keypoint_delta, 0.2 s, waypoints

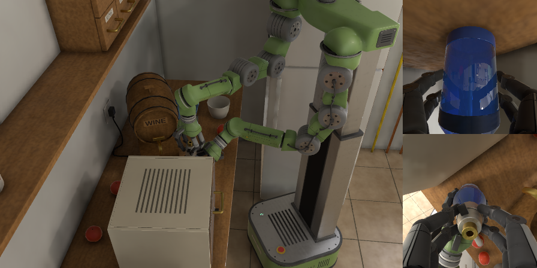R -89 1077 1182, -1 100 0, -82 -1 58, 23, tips 20 -19 145, 18 20 145, -18 21 146, -18 -21 146. L -88 1202 1183, -73 51 -45, 53 0 -85, 79, tips 18 48 146, 18 -47 146, -18 -46 146, -18 46 146. Base. Camera 1286, -3 65 76, 100 4 0

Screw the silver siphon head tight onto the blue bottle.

R500502501512500489489500508t500491501i500509500m500509500r500491501 L500500501493500511508501487t500476497i501537494m501535493r501463492 B500500500
